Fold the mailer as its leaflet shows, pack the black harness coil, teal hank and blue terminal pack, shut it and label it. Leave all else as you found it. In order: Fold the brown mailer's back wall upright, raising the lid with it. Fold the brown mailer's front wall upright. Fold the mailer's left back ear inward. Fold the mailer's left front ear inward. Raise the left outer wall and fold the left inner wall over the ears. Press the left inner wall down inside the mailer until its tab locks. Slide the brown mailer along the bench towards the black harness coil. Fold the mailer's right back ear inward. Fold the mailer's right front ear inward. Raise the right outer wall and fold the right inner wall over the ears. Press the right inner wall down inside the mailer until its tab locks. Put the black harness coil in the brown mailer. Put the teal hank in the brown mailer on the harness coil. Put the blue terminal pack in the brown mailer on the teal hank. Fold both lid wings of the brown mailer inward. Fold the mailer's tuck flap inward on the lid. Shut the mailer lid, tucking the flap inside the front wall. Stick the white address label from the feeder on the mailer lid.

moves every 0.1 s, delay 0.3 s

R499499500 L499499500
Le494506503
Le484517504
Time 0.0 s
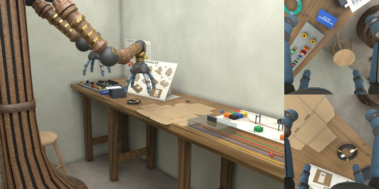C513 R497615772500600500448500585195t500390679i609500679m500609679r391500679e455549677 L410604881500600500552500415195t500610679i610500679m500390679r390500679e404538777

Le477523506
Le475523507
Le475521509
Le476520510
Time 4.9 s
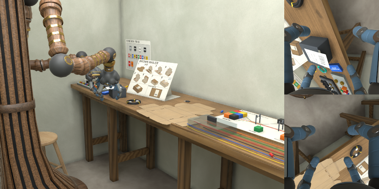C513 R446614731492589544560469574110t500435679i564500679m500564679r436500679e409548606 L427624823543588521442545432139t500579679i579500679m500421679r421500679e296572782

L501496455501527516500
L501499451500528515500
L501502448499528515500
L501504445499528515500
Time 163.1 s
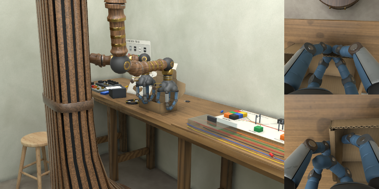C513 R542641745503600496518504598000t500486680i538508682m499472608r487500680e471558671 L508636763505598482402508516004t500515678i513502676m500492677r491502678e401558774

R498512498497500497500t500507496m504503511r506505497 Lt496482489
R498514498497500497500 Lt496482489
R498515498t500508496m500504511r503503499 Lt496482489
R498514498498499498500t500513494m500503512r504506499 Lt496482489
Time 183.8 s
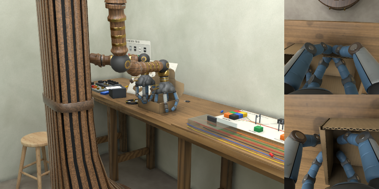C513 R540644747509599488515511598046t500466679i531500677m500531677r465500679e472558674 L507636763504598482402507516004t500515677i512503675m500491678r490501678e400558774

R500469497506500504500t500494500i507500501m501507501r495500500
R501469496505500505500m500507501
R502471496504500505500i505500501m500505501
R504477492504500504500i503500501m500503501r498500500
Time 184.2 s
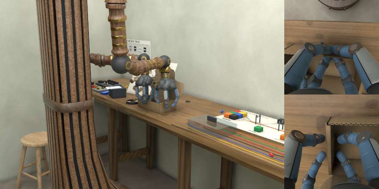C513 R541634746505600494515505599053t500462679i535500677m500535677r463500678e474559667 L507636763504598482402507516004t500515677i512503675m500491678r490501678e400558775

R510487485
R512495483r499500500
R507498490m500501500
hold
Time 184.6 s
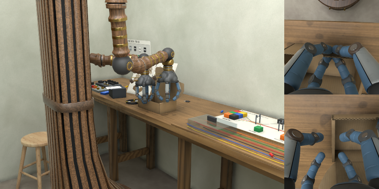C513 R544624742500600500514500599061t500460679i540500679m500540679r460500678e475559663 L507636763504598482402507516004t500515677i512503675m500492678r490501678e400558774

hold
R499500499
R499502499
R500507499
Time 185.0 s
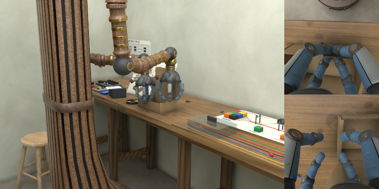C513 R545624740500600500514500599061t500460679i540500679m500540679r460500678e476559663 L507636763504598482402507516004t500515677i512503675m500492678r490501678e400558775

R500511500501499500500 L499504496
R499510500
R499509499
R500511498
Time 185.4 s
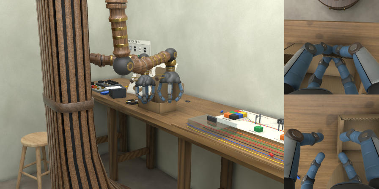C513 R545627741500600500514500599061t500460679i540499678m500540678r460500678e476559662 L507636763504598482402507516003t500514677i512503675m500491678r490501678e400558775

R500513498
Ri502503502m502503502
R501512496i503504503m503504503
Ri504505504m504505504
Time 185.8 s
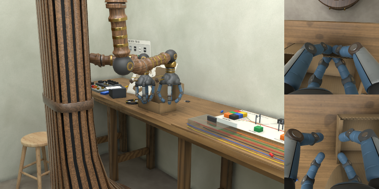C513 R544628742499600502513498599059t500460679i538497676m498538676r460500678e476559662 L507636763505598482402508516003t500514677i512503675m500491678r490501678e400558775

Ri505505504
Ri505506504m504506504
Ri505506504m504507504
R501509496i506507505m505507504
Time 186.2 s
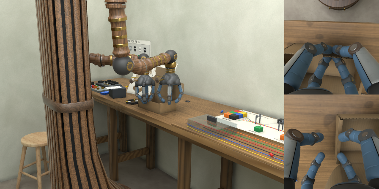C513 R544628741499600502513498599059t500460679i539497677m498538677r460500678e476559662 L507636763505598482402508516003t500514677i512503675m500491678r490501678e400558774

R500500497m505508504
R500490498m504507504
R499482500i505504503e496499506
R498480499i499498499m498498499
R498489499i497496497m497496497
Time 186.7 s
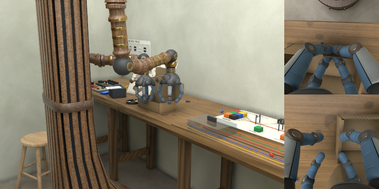C513 R545626741499600501514499599065t500460679i543504681m503545681r460500678e476560662 L507636763504598482402507516003t500515677i512503675m500492677r490501678e400558775

Rm497496497
Ri498498499m499498499
hold
R501493498502496500500t500504500i495500500m500496500r503500500 Lt500488493i486498491m500520487r521499487
